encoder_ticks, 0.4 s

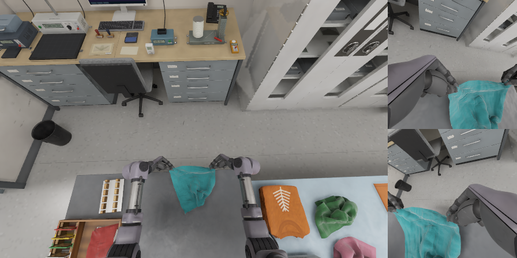R joints -5 0 90 40 -72 21, 372 -108 871, -34 77 -55, 86 1 -52, 0, tips 14 41 125, 21 49 125, 5 48 126, -12 43 55, -28 40 51. L joints -5 1 90 43 -71 21, 372 117 870, -32 -79 -53, -85 0 52, 0, tips 14 -40 125, 20 -47 124, 5 -50 127, -12 -43 56, -28 -41 51. Torso joints 641. Base. Camera 220 -2 1731, 41 -1 -91, -3 -100 0
1991,2043,3075,2501,1227,2285,0,14,41,125,21,49,125,5,48,126,-12,43,55,-28,40,51,1987,2064,3073,2534,1241,2293,0,14,-40,125,20,-47,124,5,-50,127,-12,-43,56,-28,-41,51,641,0,0,2048

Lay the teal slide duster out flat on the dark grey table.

1920,2050,3207,2528,1267,2255,0,18,64,115,20,37,120,5,37,119,-12,43,56,-27,40,51,1919,2071,3203,2553,1275,2263,0,18,-65,115,20,-37,121,5,-37,120,-12,-42,56,-28,-41,51,641,0,0,2048
